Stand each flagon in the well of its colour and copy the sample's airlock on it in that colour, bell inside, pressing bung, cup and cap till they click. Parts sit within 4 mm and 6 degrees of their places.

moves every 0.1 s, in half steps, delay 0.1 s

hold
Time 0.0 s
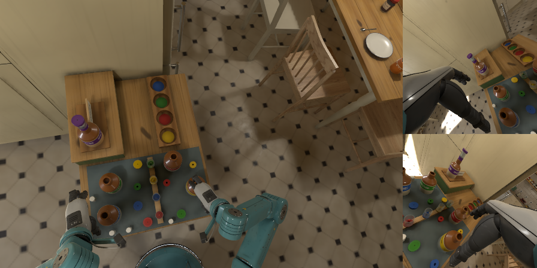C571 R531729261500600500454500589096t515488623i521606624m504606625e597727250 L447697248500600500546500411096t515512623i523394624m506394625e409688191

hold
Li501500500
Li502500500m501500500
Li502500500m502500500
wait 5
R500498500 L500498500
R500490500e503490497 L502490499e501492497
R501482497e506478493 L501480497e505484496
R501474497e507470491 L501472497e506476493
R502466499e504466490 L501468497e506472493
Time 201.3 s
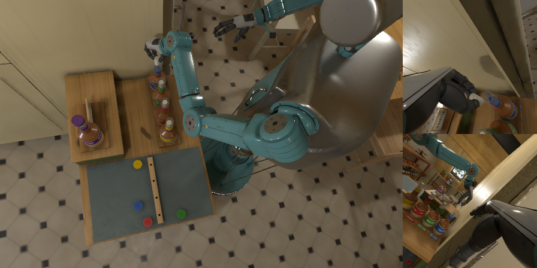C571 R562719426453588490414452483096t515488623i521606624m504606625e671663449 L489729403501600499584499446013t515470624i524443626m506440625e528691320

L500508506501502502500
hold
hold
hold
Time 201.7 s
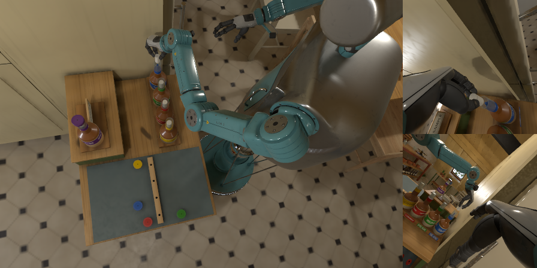C571 R562719426453588490414452483096t515488623i521606624m504606625e671663449 L489730406500600499584500445013t515470624i524443626m506440625e528690322

hold
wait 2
L501510502504500498500
L499522503505500496500
L498530501
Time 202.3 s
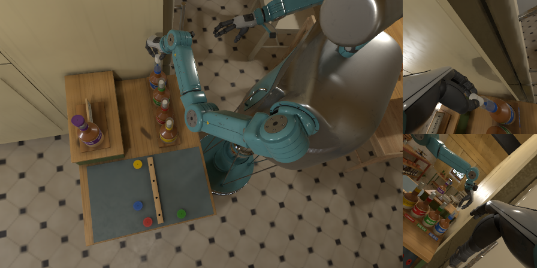C571 R562719426453588490414452483096t515488623i521606624m504606625e671663449 L489732406501600501584500445013t515470624i524443626m506440625e529691322

L498532501502500499500
L501530502
L500526500
L500518500
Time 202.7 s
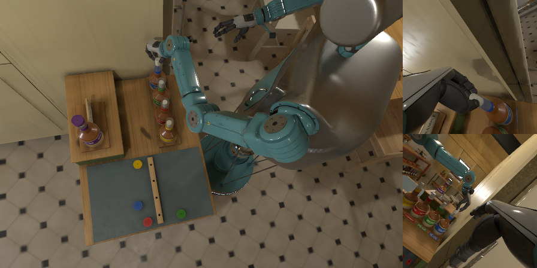C571 R562719426453588490414452483096t515488623i521606624m504606625e671663449 L489739406502600502584500445013t515470624i524443626m506440625e530692322

L500512500
hold
hold
hold
L500500500t501494499i500503499m500502499
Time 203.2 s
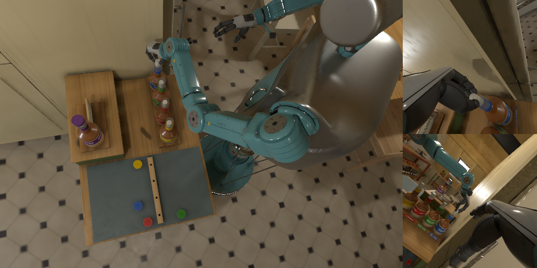C571 R562719426453588490414452483096t515488623i521606624m504606625e671663449 L489740406502600502584500445013t515470624i524443626m506440625e530692322

Lt499500500i500501500m500501500
Lt500501500i500499500m500499500
Lt500501500i499498500m500498500
Lt500502500i499497500m500497500
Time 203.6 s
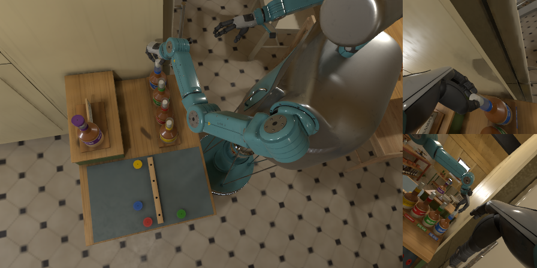C571 R562719426453588490414452483096t515488623i521606624m504606625e671663449 L489740406502600502584500445017t514472625i524441626m507439625e530692322

Lt500502500i500497500m500497500
Lt500502500
Lt501500500i500495500
Lt501498500i500496499m500499500
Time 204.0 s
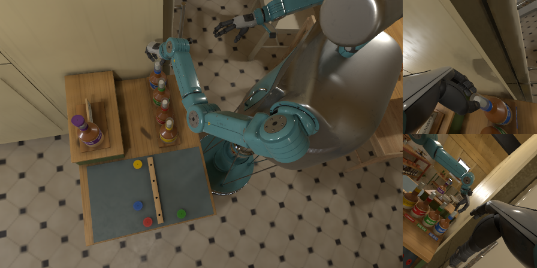C571 R562719426453588490414452483096t515488623i521606624m504606625e671663449 L489740406502600502584500445022t514473625i524437626m507436625e530692322

hold
hold
hold
hold
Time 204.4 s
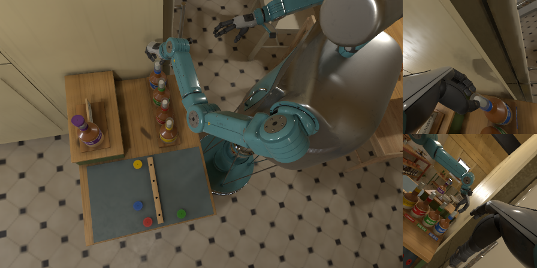C571 R562719426453588490414452483096t515488623i521606624m504606625e671663449 L489740406502600502584500445022t515472625i524435625m507435625e530692322

hold
Li500501500
hold
hold
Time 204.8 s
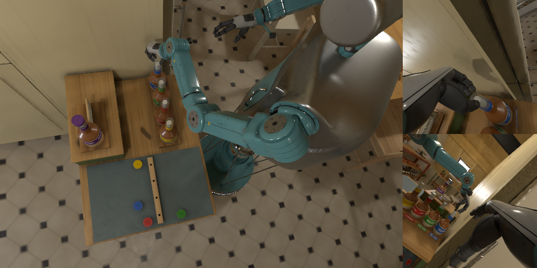C571 R562719426453588490414452483096t515488623i521606624m504606625e671663449 L489740406502600502584500445021t515471625i524435625m507435625e530692322

hold
L500484500t500505500i500494500m500495500
L499468498t500511500i500489500m500489500
L497456486t500515500i500485500m500485500
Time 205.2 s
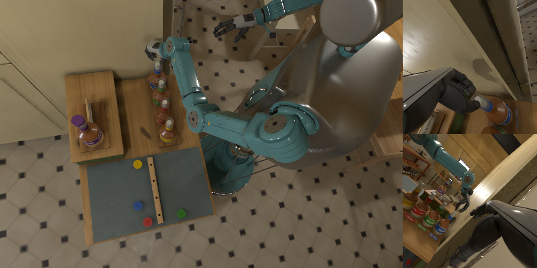C571 R562719426453588490414452483096t515488623i521606624m504606625e671663449 L489737406502600502584500445031t515476625i524430625m507430625e530692321

L494454470t500517500i500484500m500484500
L490466444500502500500m500489500
L485484420500506500500e477516421
L482504402498508501500e472514399
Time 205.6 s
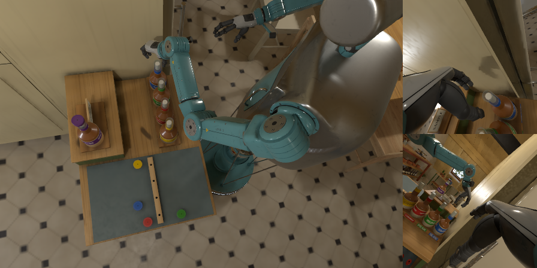C571 R562719426453588490414452483096t515488623i521606624m504606625e671663449 L487730398501600502583500444062t515492625i524415625m507415625e528693316

L480520394498510501500
L482534391499510498500
L480538394499510498500
L480544398500512500500
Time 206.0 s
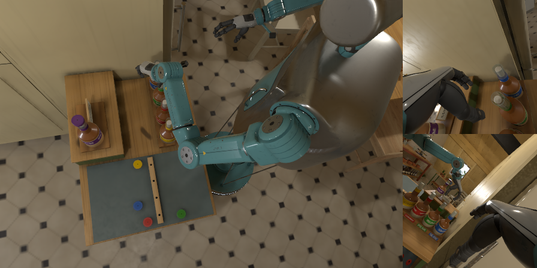C571 R562719426453588490414452483096t515488623i521606624m504606625e671663449 L483735376501600502579500438064t515493625i524414625m507414625e524696293

L481548400500512500500
L481554400498514501500
L482556402498514501500
L482558402500512500500
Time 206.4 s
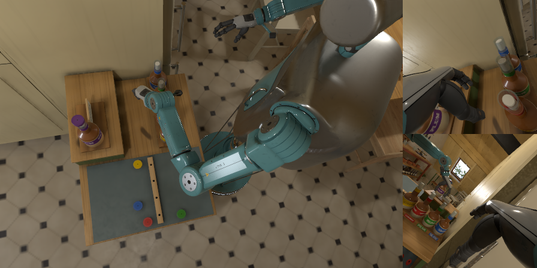C571 R562719426453588490414452483096t515488623i521606624m504606625e671663449 L479745354501600501572500431064t515493625i524414625m507414625e525695273

L482560404500512500500
L483564405498512501500
L484566407498512501500
L485568409499512498500
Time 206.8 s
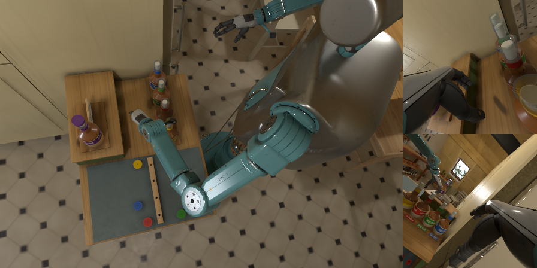C571 R562719426453588490414452483096t515488623i521606624m504606625e671663449 L475758334500600501566500425064t515493625i524414625m507414625e527690258

L485570411499512498500
L485568415500510500500
L485568422500510500500
L486564428
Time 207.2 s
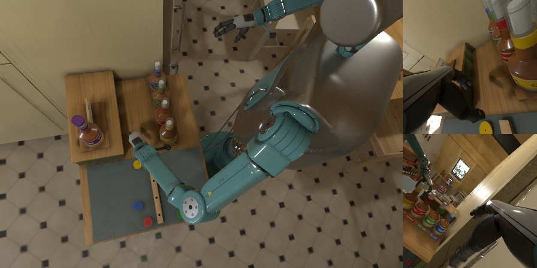C571 R562719426453588490414452483096t515488623i521606624m504606625e671663449 L472773316501600500559500420064t515493625i524414625m507414625e525685252

L485560437499504503500
L489554451e524538527
L495546465500502500500e530546531
L501532480
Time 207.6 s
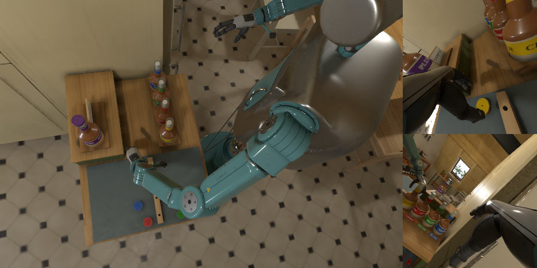C571 R562719426453588490414452483096t515488623i521606624m504606625e671663449 L469786303501600500557500418064t515493625i524414625m507414625e527690257

L500516494
L499504498
hold
hold
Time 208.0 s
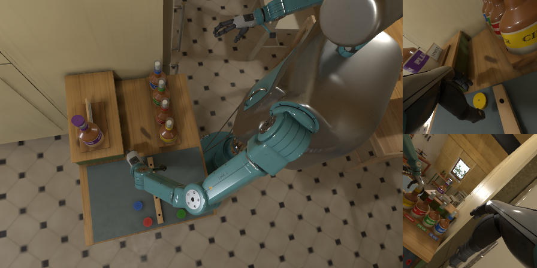C571 R562719426453588490414452483096t515488623i521606624m504606625e671663449 L469788302501600500557500418064t515493625i524414625m507414625e527691258

hold
L496520500500502500500t500496500i500505500m500505500
L496540500t500490500i500511500m500511500
L499542503t500489500i500512500m500512500
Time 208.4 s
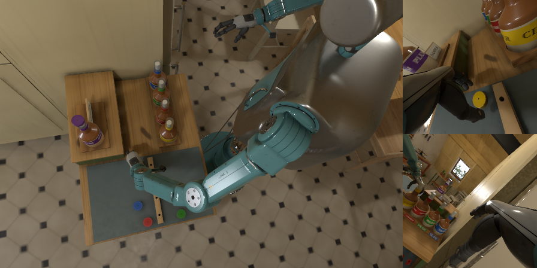C571 R562719426453588490414452483096t515488623i521606624m504606625e671663449 L469791302501600500556500417059t515491625i524417625m507417625e528692260

L501534502499500503500t500490500i500512500m500512500
L500518500t500490500i500512500m500512500
L500508500t500490500i500505500m500505500
Lt500496499m500502499
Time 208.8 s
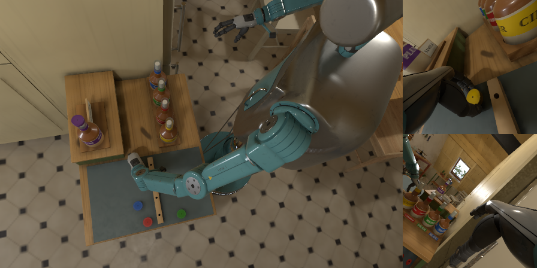C571 R562719426453588490414452483096t515488623i521606624m504606625e671663449 L469796302499600500556500417036t515481625i524431626m507431626e528697271

Lt501484496i499506498m499506497
L500502500t502474492i498512496m499512495
Lt503471491i498513496m499513495
Lt503471491i498516496m500515495
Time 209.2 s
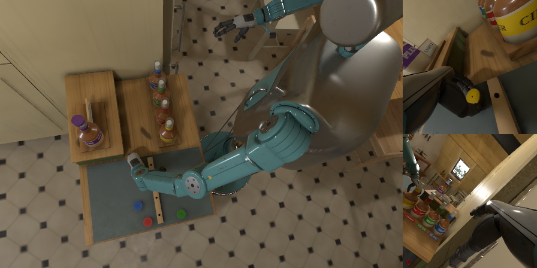C571 R562719426453588490414452483096t515488623i521606624m504606625e671663449 L469796302500600500556500417033t515479624i524431625m506431625e528697271

Lt503472492
hold
L500492500
L502476499
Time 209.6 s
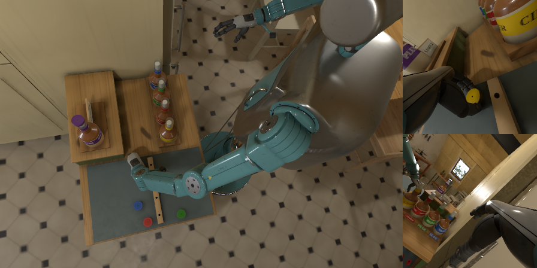C571 R562719426453588490414452483096t515488623i521606624m504606625e671663449 L469796302500600500556500417033t515479624i525431626m507431625e528696270

L508456499
L524440501500498500500
L536436505500496500500
L543440511501494497500
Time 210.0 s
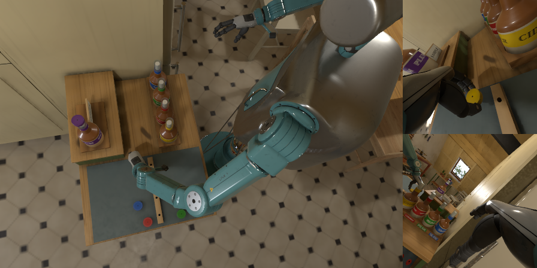C571 R562719426453588490414452483096t515488623i521606624m504606625e671663449 L471786302499600499557500418033t515479624i525431626m507432625e528691257

L541446516503494497500e510464446
L539446517503494497500e536488455
L544438517502492499500
L548424524500490500500
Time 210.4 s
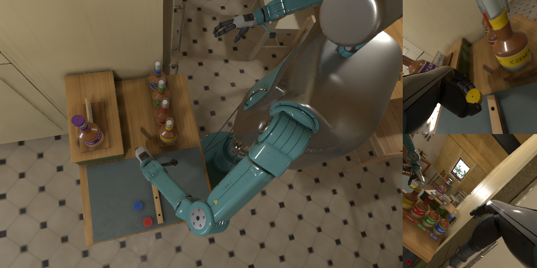C571 R562719426453588490414452483096t515488623i521606624m504606625e671663449 L480775305500600500560500420033t515479624i525431626m507432625e530683244

L551418531500488500500
L550416538500488500500
L548418543500488500500
L547420548500486500500
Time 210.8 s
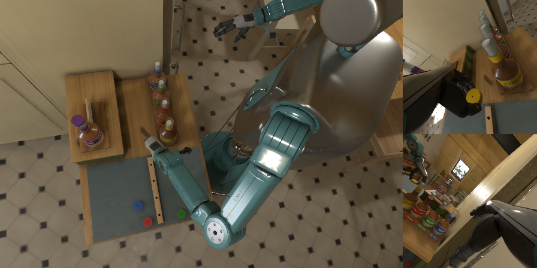C571 R562719426453588490414452483096t515488623i521606624m504606625e671663449 L492755313500600500567500426033t515479624i525431626m507432625e543683236

L543422554500488500500
L539424560500490500500
L533428566500490500500
L529436570500492500500
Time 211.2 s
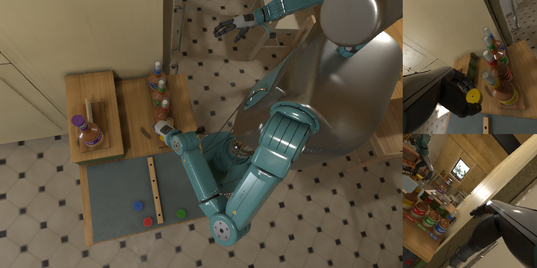C571 R562719426453588490414452483096t515488623i521606624m504606625e671663449 L501739325499600500574500432033t515479624i525431626m507432625e547690241

L520454565499494498500
L512476556
L505498539t503473492m499513495
L502514521t503480495i498512497m499510497
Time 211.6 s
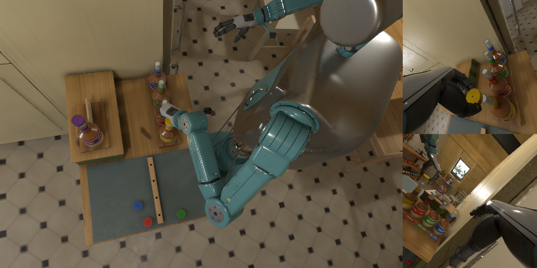C571 R562719426453588490414452483096t515488623i521606624m504606625e671663449 L504733336500600499575500434033t515479624i525431626m507432625e545696250

L503516507502500499500
hold
hold
hold
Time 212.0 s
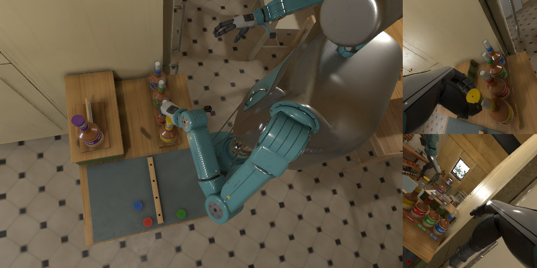C571 R562719426453588490414452483096t515488623i521606624m504606625e671663449 L504735337500600500575500434033t516479624i524431626m506432625e545698253

hold
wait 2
L496514500506500500500
L491528499511500500500t501479495
L493528499
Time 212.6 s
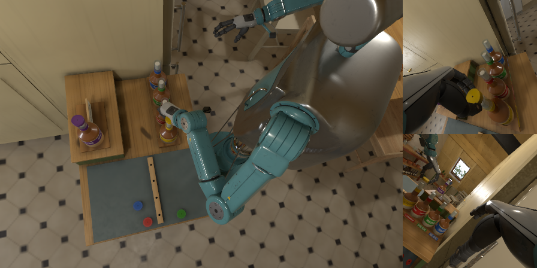C571 R562719426453588490414452483096t515488623i521606624m504606625e671663449 L503737337501600503575501434033t516479624i524431626m506432625e546697252

L498522501
L501516502502500499500
L500512500
L500506500
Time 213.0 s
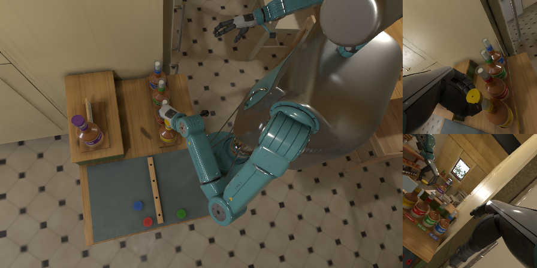C571 R562719426453588490414452483096t515488623i521606624m504606625e671663449 L503741337501600505576503435033t516479624i524431626m506432625e548698251

L500502500
hold
hold
L502510499t500479495
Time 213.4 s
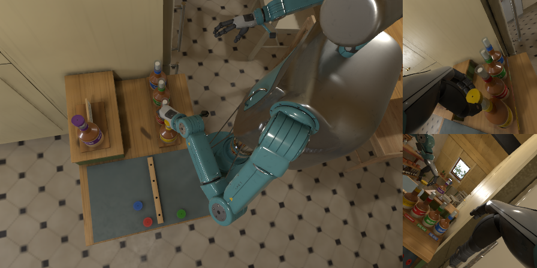C571 R562719426453588490414452483096t515488623i521606624m504606625e671663449 L503742337501600506576503435033t516479624i524431626m506432625e548698251

L501518497
L503522497
L505522496t501478495i498513497
Lt502475494i497514496m500511496
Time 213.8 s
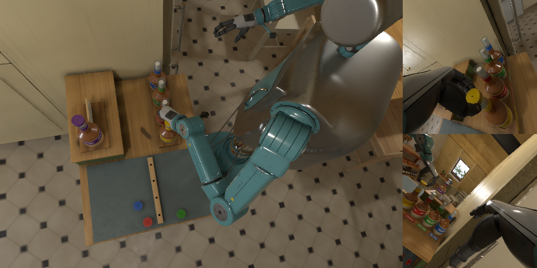C571 R562719426453588490414452483096t515488623i521606624m504606625e671663449 L503744337500600506575504435033t515479624i524431626m506432625e549698251

L502520495t502473492i497516495m500513495
L502518495497500499500t503471492
Li499515496
Lm500513496
L503516497t502482496i499509498m500508498
L499508498t500497500i499501500m500501500
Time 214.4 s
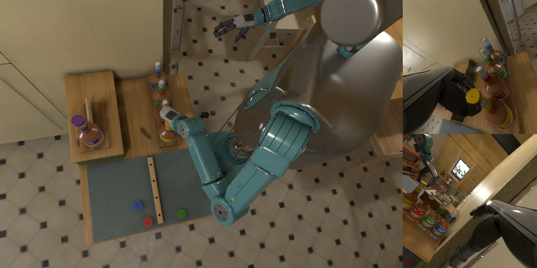C571 R562719426453588490414452483096t515488623i521606624m504606625e671663449 L503744337500600506575504434032t514479624i524432625m506432625e549698251

L498504501t500501500i499499500m500499500
Lt500501500i499499500m500499500
L500504500t500501500i499498500m500498500
Lt500502500i500497500m500497500
